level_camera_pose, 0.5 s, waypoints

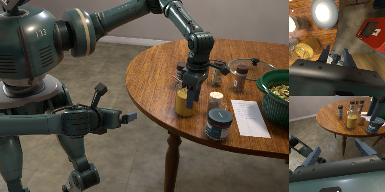R -73 521 735, 38 43 82, 92 -13 -36, 110. L 176 530 825, 0 100 0, -50 0 -87, 43. Camera 674, 1 53 85, 100 -3 0
R482630434538543582592487464110 L544632456500600500450500413043

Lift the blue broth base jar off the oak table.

L568635457499600500473500404110
